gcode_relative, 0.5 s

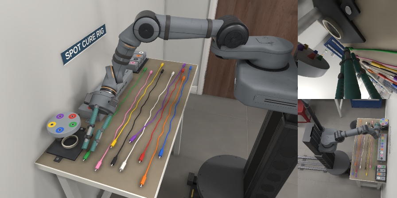R 611 422 35, -1 87 -49, 1 -49 -87, 23. Base. Camera 234 837 632, 26 -75 -61, -95 -32 -1

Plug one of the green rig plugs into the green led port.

G91 G1 X-0.8 Y7.2 Z-17.8 A1.6 B0.2 C-0.1 S12.9
